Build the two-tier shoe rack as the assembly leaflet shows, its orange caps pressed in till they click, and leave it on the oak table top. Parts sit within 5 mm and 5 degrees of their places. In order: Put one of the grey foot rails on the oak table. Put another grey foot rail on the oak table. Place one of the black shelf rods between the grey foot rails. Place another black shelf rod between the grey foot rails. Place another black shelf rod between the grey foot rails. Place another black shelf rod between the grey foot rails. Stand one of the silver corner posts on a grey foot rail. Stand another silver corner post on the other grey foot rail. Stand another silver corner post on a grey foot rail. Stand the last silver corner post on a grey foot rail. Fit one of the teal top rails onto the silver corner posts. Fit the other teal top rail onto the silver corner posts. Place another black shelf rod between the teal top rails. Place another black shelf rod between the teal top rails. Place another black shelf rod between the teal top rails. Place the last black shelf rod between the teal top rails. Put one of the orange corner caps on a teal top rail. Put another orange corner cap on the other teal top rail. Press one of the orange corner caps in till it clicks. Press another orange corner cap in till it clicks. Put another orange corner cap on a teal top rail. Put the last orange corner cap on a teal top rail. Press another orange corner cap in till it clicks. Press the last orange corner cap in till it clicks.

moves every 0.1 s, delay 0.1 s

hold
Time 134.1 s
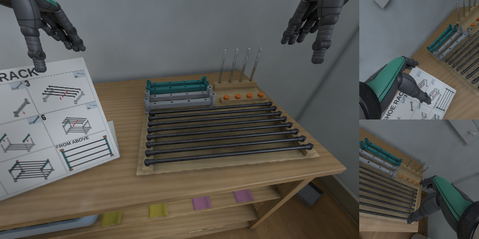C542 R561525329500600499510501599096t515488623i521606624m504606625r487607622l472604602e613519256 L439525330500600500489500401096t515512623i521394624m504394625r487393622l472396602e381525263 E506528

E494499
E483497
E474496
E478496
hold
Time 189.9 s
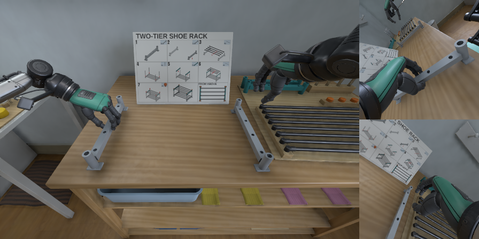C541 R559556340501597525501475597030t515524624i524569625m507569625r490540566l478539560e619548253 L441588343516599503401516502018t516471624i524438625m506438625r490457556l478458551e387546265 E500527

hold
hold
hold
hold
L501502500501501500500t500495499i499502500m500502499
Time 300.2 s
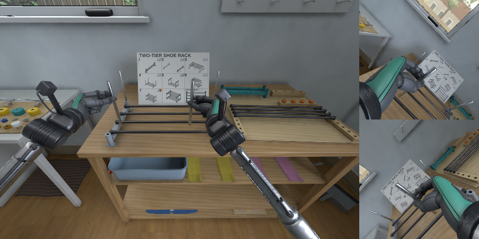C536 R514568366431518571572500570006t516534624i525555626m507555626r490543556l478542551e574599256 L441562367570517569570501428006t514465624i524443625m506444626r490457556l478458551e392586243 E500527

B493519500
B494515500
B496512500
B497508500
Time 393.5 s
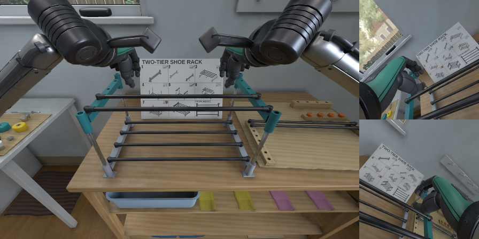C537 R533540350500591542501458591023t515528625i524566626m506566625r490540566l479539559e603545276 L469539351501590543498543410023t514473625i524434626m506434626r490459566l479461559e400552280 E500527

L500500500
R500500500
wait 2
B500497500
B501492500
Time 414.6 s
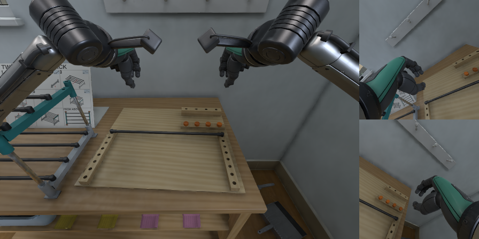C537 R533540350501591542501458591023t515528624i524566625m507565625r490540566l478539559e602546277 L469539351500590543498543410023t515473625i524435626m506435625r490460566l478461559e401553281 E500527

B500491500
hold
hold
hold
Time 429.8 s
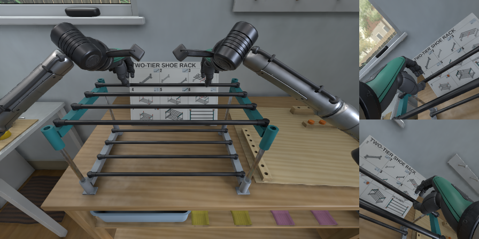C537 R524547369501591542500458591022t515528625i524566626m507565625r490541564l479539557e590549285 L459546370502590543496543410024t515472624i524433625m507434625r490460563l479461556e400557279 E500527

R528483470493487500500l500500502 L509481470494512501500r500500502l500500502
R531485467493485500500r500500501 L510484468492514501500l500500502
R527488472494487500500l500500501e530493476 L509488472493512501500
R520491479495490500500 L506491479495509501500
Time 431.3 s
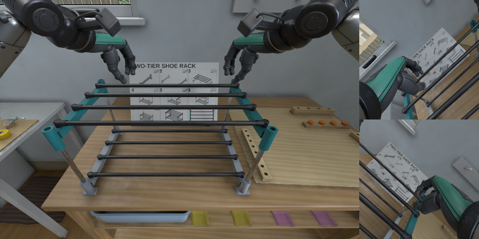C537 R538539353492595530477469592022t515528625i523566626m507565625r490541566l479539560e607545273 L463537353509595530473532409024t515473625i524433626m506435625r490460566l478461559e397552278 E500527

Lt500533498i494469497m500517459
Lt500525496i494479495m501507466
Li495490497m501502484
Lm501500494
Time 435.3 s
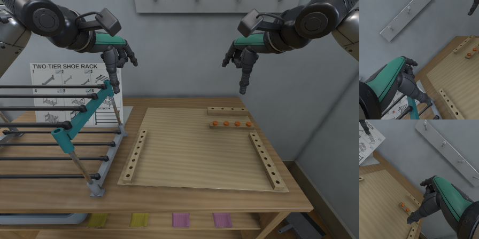C537 R539539352492595530477469592071t515488623i516604624m506543574r490541566l479539560e603545273 L463537353509595530473532409072t515512623i516395624m506457574r490460566l478461559e394552278 E500527

B501436500
B501439500
B501442500
B501446500
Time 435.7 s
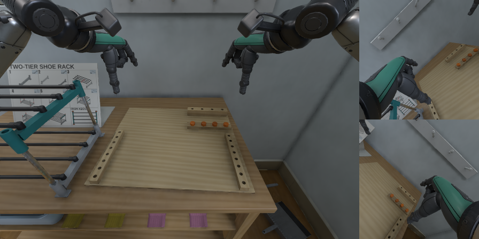C536 R539539352492595530477469592071t515488623i516604624m506543574r490541566l479539560e604545273 L463537353509595530473532409072t515512623i516395624m506457574r490460566l478461559e394552278 E500527

B501449500
B501453500
B500457500
B500462500
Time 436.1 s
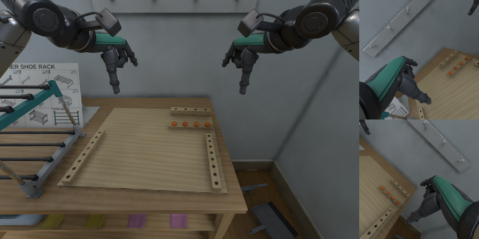C537 R539539352492595530477469592071t515488623i516604624m506543574r490541566l479539560e607545273 L463537353509595530473531409072t515512623i516395624m506457574r490460566l478461559e397552278 E500527

B500468499
B501473499
B501478500
B501483501
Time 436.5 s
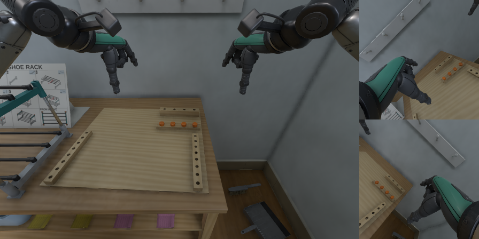C536 R539539352492595530477469592071t515488623i516604624m506543574r490541566l479539560e606545273 L463537353509595530473532409072t515512623i516395624m506457574r490460566l478461559e396552278 E500527

B500489500
hold
hold
hold
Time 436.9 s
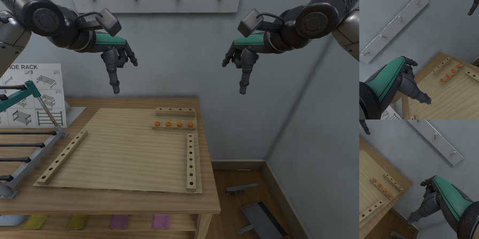C537 R538539352492595530477469592071t515488623i516604624m506543574r490541566l479539560e607545273 L463537353509595530473531409072t515512623i516395624m506457574r490460566l478461559e397552278 E500527

hold
hold
hold
hold
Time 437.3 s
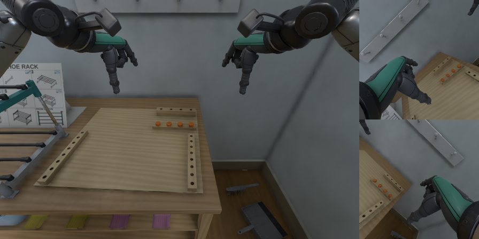C537 R539539352492595530477469592071t515488623i516604624m506543574r490541566l479539560e607545273 L463537353509595530473532409072t515512623i516395624m506457574r490460566l478461559e397552278 E500527

hold
hold
hold
R494511508499497499500t500505501i499495501 L506511508499503501500t500490502i499509502
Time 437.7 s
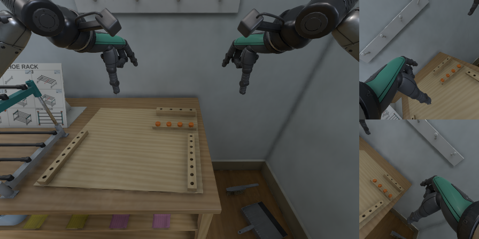C537 R539539352492595530477469592071t515488623i516604624m506543574r490541566l479539560e607545273 L463537353509595530473532409072t515512623i516395624m506457574r490460566l478461559e397552278 E500527

R488523517497494498500t500510501i499489501 L513523518497506501500t500484502i499515502
R482535526496491498500t500512501i500488500 L518535527496509502500t500485501i500515501
R480539530496489498500t500513500i500492499 L520540531496510502500t500489500i500511500
R478541531495489498500t500512500i500492499 L522542532496511503500t500490500i500510500
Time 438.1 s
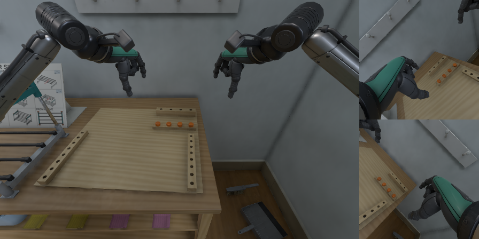C537 R532551362491597524465474590050t515501624i515590625m506543574r490541566l479539560e601549277 L470550363510597524462526411046t515495625i515412626m506457574r490460566l478461559e403556281 E500527

R478541531495489497500t500513500i500488500 L522541531496511503500t500487500i500511500
R478541531496489497500t500513500i500487500 L522541531496511502500t500489500i500510500
R478542531496489498500t500511500i500488500 L522542532496511502500t500490500i500505500
R478542530496489498500t500508500i500495500 L523542532496511502500t500498500i500506500
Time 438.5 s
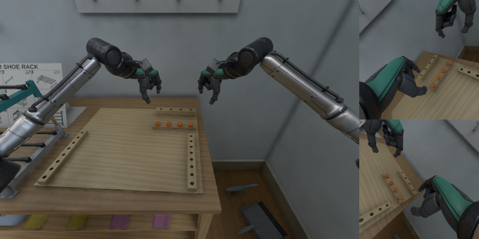C537 R524567373492598516452482586030t515515624i515577625m506543574r490541566l479539560e593553283 L478566374509598517449519416028t515483625i515423626m506457574r490460566l478461559e412558286 E500527

R479543530496489498500t500501500i500496500 L522542531496511502500t500498500
R481545526497490498500t500502500 L519545527497510502500t500498499i500504499
R484546521498492498500t500501500i500497500 L515546522498508502500t501491498i501509498m500500498r500499499l501500499
R491541512499495499500t501508499i501492499m500500498r500500499l500501498 L509541512499504501500t500499500i499500500m500499500r500499500l501500500
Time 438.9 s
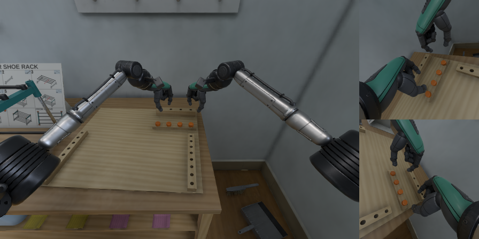C537 R516585384493599509439489578023t515520624i515572625m506543574r490541566l479539560e577555289 L487584386508599509437512424021t515479624i515429625m506457574r490460566l478461559e427559291 E500527

R497532505t500502500i500499500m500501500r500499500l500501500e491507500 L504532504i500498501r500500501
R500518500i500502500m500500501 L501518500m500500501r500500501
Rr500500501l500500501 Lt500501500i500499500
hold
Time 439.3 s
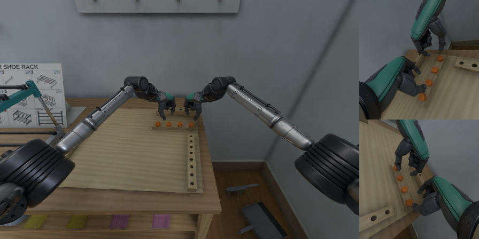C537 R514597386493599508437490577019t515523624i516571625m506543574r490540566l478540560e571558290 L489596388508599509435511425021t515478624i515428626m506456574r490460566l479461559e433561292 E500527

Rt500499500 L499500500
hold
hold
hold
R501508500 L500508499
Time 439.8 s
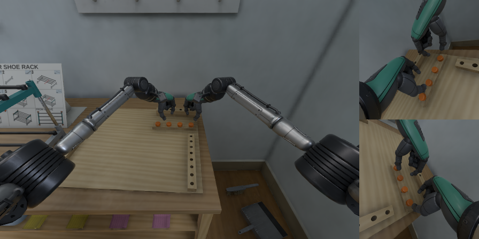C536 R515597386493599508437489577021t515522624i515572625m506543574r490540566l478539560e571558290 L488596388508599509435512425021t515478624i515428625m506456574r490460566l479461559e433561292 E500527

R501517500 L501517500
R500521500 L501521500
R500518500500501499500t500503500i500498500 L500518500500500501500t500497500i500503500
R500516500t500505500i500496500 L500516499t500495500i500505500
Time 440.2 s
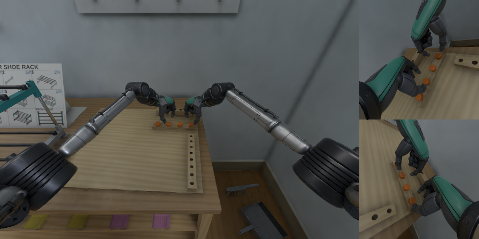C536 R515603387493599508437489577021t515522624i515572625m506543574r490540566l478539560e571560290 L489602388508599509435512425021t515478624i515428625m506456574r490460566l479461559e434563291 E500527

R500513500500500500500t500505500 L500513499i500505500
R500508500t500504500i500496500 L500508500t500496500i500505500
Rt500504500i500496500 Lt500496500i500505500
Rt500504500 Lt500496500i500506500
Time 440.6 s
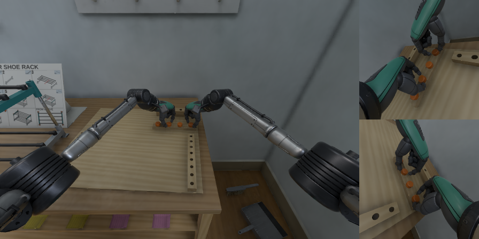C536 R515608387494599508437490577013t515527624i516567625m506543574r490540566l478539560e569562290 L489607389507599509435511425013t515473624i515434626m506457574r490460566l479461559e435565291 E500527

Rt500504500i499496500 Lt500495500i500506500
Rt500505500i499496500 Lt500497499i500503499
Rt500503500i499500500 Lt501490497i501509497m500500498r500500498l500500499
Rt501507498i501495498m500500499r500500499l501500499 Lt502484495i503515494m500500497r500500497l500500497
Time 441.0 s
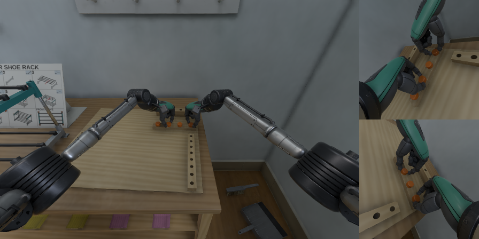C536 R515608387494599508437490577010t515529625i515564626m506543574r490540566l478539560e569562290 L489607389507599509435511425010t515473625i515438626m506457574r490460566l479461559e435565291 E500527

Rt501513496i502488496m500500497r500500497l501500497 Lt502482495i503516494m500500497r500500497
R500500500t502518494i503484495 L500500501t502482495m500500497r500500497l501500497
R500493500m500500497r500500497l500500497 L500492500m500500497r500500497
R500484500m500500497r500500497 L500483500m500500497r500500497l501499498
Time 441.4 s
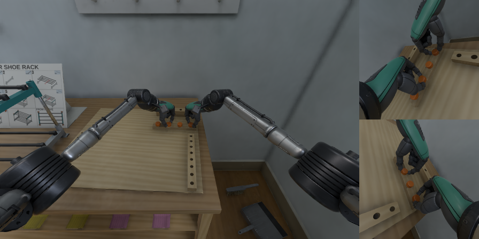C536 R515608387494600508437490577008t515530624i516563625m506543572r490540564l479540557e570562290 L489607389507599509435511425009t515472624i516439625m506456571r490460563l479461556e435565291 E500527

R499476499i502484495m500500497r500500497l501500498 L497476498t501485496i501513496m500500497r500500497l500500498
R499474496m500500497r500500497l501501498 L493475495t501490498i501508498m500500497l500500498e487492501
R499471490 L485471490t501492498i501506498m500500497r500499497l500500498e477493498
R497466486m500500497r500501497l500500498 L477466486i501507498m500500497
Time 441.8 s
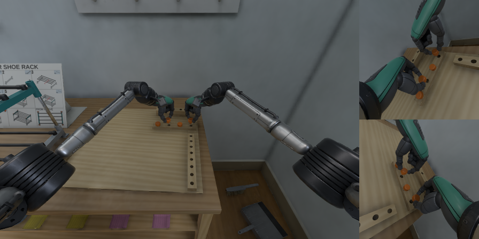C536 R515600386494599508437490577007t515531624i516563625m506543568r490540560l479540555e571560290 L487599388507599509435511425009t515471624i515438625m507456567r490460559l479461554e431563291 E500527

R496462483 L472462483499501499500t501491498i501508498m500499498l500499499
R496460482m500500497l500500498e515487499 L470460481t501489497i502510497m500499498r500499499
R496460481r499501498 L470459481t501488497i502512496l500499499
R496460481 L470460481500500500500t501486496i502514495r499499499l500499499
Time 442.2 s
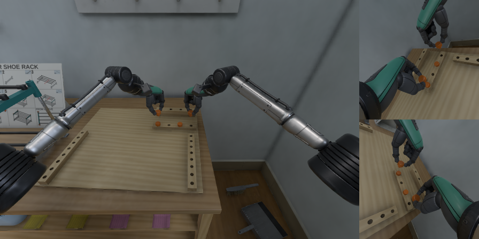C537 R513585379494599508437490577007t515531624i516563625m507544565r491541558l479540552e578556289 L477584381507599509435511425009t515471624i516438625m507455564r490459557l479460552e419561288 E500527

R496460482m500501499r499501499l500501499 L470459481t501484495i502515495r499499499l500499499
R496460482 L470459481t502482495i503516495
R496459482 L470459481r500499499
R496459482 L470459481t502483495i502517494
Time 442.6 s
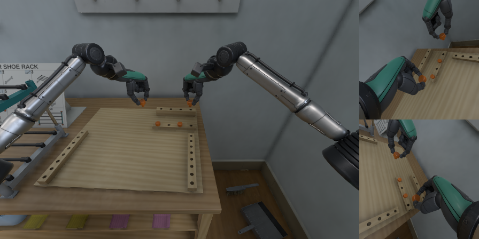C537 R511566371494599508437490577008t515531624i516563625m507544563r490542556l478541551e582549289 L463565372507599509435512425009t515470624i517438625m507455563r490458556l478459551e406555284 E500527

R496460482 L470459481
R496460481e501481502 L470459482
R496461482e501480501 L470460482
R497462483 L472462482
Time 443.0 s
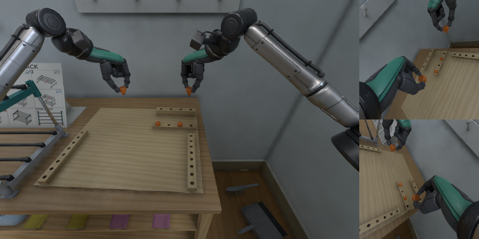C537 R509549363494599508437490577008t515531624i516563625m507544563r490542556l478541551e582542290 L450548365507599509435512425009t515470624i515438625m507455563r490457556l478458551e400549281 E500527

R497468485 L477469485t501489497i502512496
R497476489 L483477489t501491498i502510497
R499487495 L491487494t501493498i501508498
R500496499
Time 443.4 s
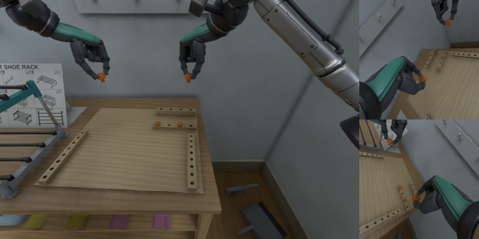C536 R508538358494599508437490577008t515531624i516563625m507544563r490542556l478541551e581537291 L442537360507599509434512425009t515471624i516438625m507455563r490457556l478458551e397545279 E500527

Lr500500501
Ll500500501
L500499500
hold
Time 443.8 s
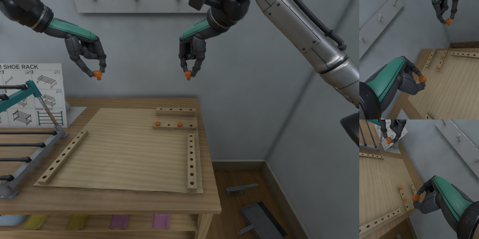C537 R508537358494600508437490577008t515531624i516563625m507544563r490542556l478541551e581537290 L441536359507599509434511425010t515471624i515438626m507455563r490457556l478458551e397545279 E500527

hold
L500500500
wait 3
L499500500
hold
L500500500
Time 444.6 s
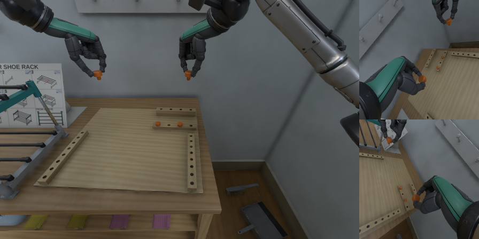C536 R508537358494599508437490577008t515531624i516563625m507544563r490542556l478541551e581537291 L440536359507599509434511425010t515471624i515438626m507455563r490457557l478458552e397545279 E500527

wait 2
B500501500
B500504500
L500500499500500499500 B500509500
L498500499 B500515500
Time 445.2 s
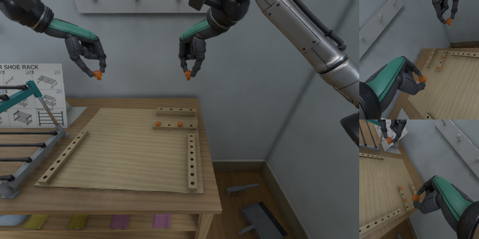C536 R508537358493599508437490577008t515531624i516563625m507544563r490542556l478541551e580537291 L441536359508599509434512425010t515471624i515438626m507455563r490457557l478458552e396545279 E500527

L497500500 B500520500
L497500500 B499524500
B499529500
B499533500
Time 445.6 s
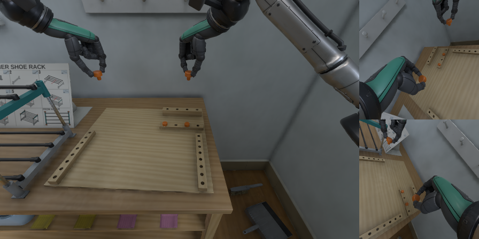C537 R508537358494599508437490577008t515531624i516563625m507544563r490542556l478541551e583537290 L440536359508599509435512425010t515471624i515438626m507455563r490457557l478458552e398545279 E500527

B500538500
B499542500
B499546500
B499549500
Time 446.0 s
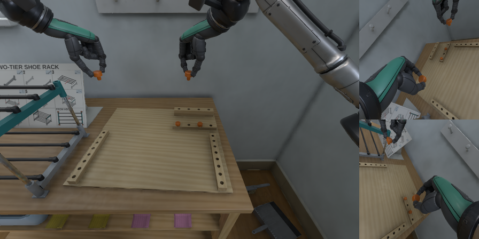C537 R508537358494599508437490577008t515531624i516563625m507544563r490542556l478541551e583537290 L440536359508599509435512425010t515471624i515438626m507455563r490457557l478458552e399545279 E500527

B499552500
B499555500
B499558501
B499561501
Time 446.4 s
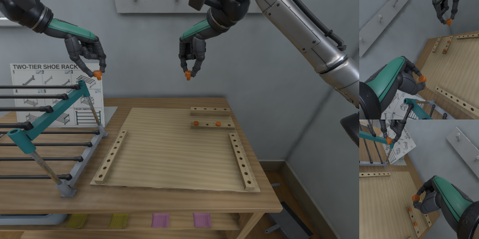C536 R508537358493599508437490577008t515531624i516563625m507544563r490542556l478541551e581537291 L440536359508599509435512425010t515471624i515438626m507455563r490457557l478458552e397545279 E500527

B499563500
B499565500
B499566500
B499567500
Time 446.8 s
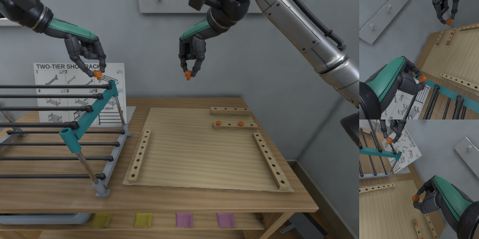C537 R508537358494599508437490577008t515531624i516563625m507544563r490542556l478541551e585537291 L440536359508599509435512425010t515471624i515438626m507455563r490457557l478458552e400545279 E500527

B499568500
B499568500
B498568500
B498567500
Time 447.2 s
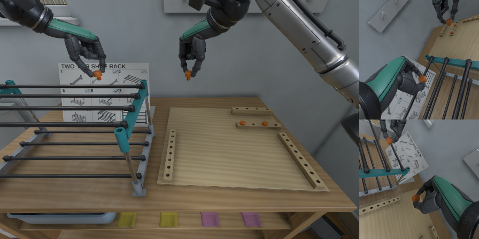C537 R508537358494600508437490577008t515531624i516563625m507544563r490542556l478541551e585537291 L440536359508599509435512425010t515471624i515438626m507455563r490457557l478458552e401545279 E500527

B499566501
B499565501
B499563500
B499561500
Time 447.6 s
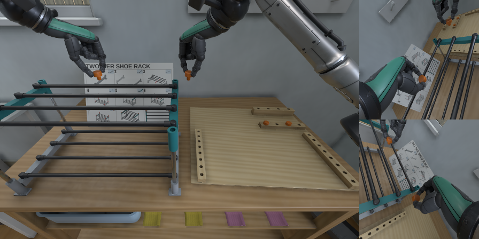C537 R508537358494600508437490577008t515531624i516563625m507544563r490542556l478541551e581537290 L440536359508599509435512425010t515471624i515438626m507455563r490457557l478458552e397545279 E500527

B499559500
B499557500
Rt501515495i502483494m500501499r500501500 B499554500
B499550500
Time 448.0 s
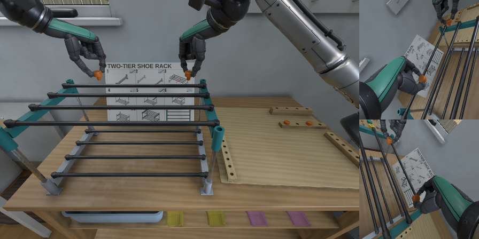C536 R508537358494600508437490577008t515531624i516563625m507545563r490542556l478541551e584537291 L440536359508599509435512425010t515471624i515438626m507455563r490457557l478458552e400545279 E500527

B499547500
B499543500
B499539500
B500534500
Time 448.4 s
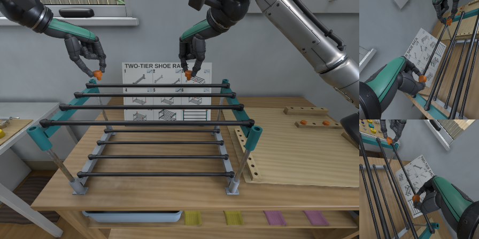C537 R508537358494600508437490577008t515531624i515563625m507545562r490543556l478541551e583537291 L440536359508599509435512425010t515471624i515438626m507455563r490457557l478458552e399545279 E500527

B500530500
B500525501
Lt500492498m500500501 B499521500
B499516500
